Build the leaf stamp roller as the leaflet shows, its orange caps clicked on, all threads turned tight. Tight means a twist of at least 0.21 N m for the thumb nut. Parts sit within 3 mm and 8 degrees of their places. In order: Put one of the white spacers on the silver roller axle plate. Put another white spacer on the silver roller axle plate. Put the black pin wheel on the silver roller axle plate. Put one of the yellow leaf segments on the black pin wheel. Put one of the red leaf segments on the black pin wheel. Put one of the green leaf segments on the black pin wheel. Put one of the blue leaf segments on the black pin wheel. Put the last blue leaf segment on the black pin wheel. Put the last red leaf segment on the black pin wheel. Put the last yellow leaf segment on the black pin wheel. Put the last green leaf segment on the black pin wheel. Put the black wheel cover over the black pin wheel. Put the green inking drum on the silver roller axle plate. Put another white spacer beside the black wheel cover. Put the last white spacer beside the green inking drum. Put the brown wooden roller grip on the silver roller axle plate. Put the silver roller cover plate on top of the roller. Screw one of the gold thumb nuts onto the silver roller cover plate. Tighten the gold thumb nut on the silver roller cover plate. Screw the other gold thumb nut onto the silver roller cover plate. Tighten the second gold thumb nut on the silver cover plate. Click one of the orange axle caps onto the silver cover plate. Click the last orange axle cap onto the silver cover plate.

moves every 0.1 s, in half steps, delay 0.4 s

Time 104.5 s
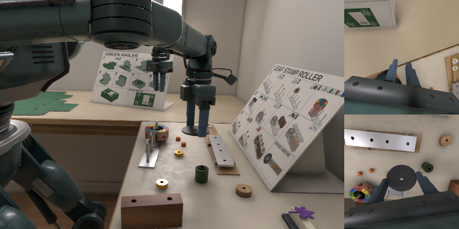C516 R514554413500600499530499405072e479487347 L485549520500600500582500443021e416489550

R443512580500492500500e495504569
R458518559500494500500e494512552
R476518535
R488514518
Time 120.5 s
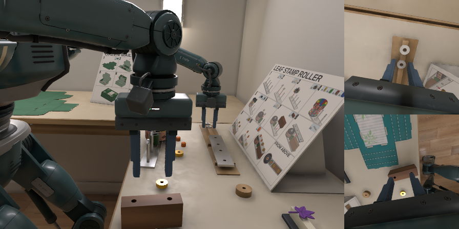C516 R491549343500600500400500490040e437484291 L536576479500600499600500492030e470496506

L500500500500500500497
hold
L500500500500500500497
L500500500
L500500500500500500497
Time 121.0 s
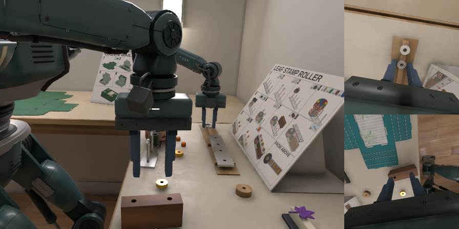C516 R491549343500600500400500490040e437484291 L535576479500600500600500492027e470496506

hold
L500498500500500500497
L500488500
L500472500500498500497
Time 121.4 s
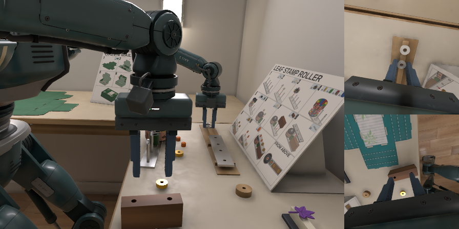C516 R491549343500600500400500490040e437484291 L536576479500600500600500492022e470496506

L498446499500490500500
L493424496500480500500
L467420480499472502500e484444523
L440432464499466502500e477438530
L418458454501462503500e476454532
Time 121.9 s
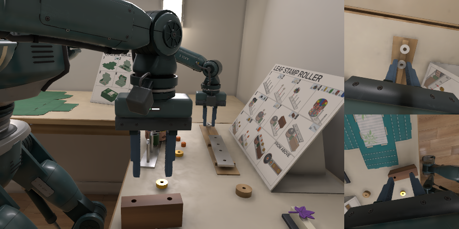C516 R491549343500600500400500490040e437484291 L536573479500600500600500493021e470495507

L406482446502462501500e475466529
R500500500 L401496443500462500500e480472523
L401500443499462502500e485478514
L402502441499462502500e492480504
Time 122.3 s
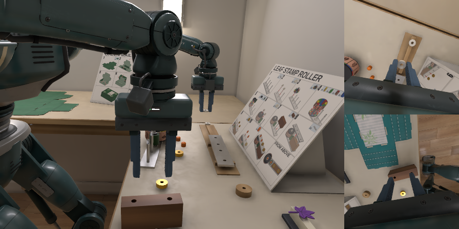C516 R491549343500600500400500490040e437484291 L529557475500600500599500512021e466483512

L402504441499462502500e496478495
L414510449499466502500
L427516458499472502500
L450520471499482502500
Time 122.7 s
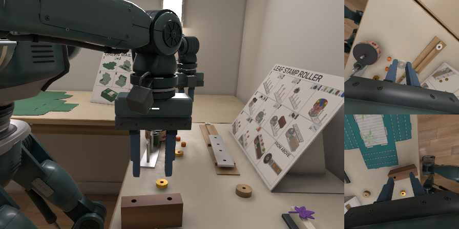C516 R491549343500600500400500490040e437484291 L509554463501600500592499539021e462477517

L471518483499490502500
L488510492
hold
hold
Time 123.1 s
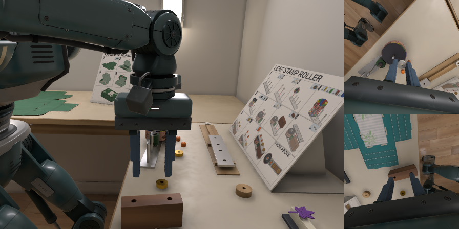C516 R491549343500600500400500490040e437484291 L490556452500600500580499561021e462474515

hold
L502504501
L503508499
L503510499
L500510500
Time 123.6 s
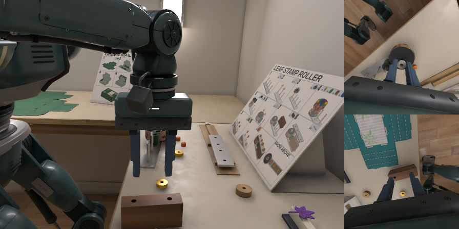C516 R491549343500600500400500490040e437484291 L487559449500600500577500564021e463474514

L500510500
L500510500
L500510500
L500510500
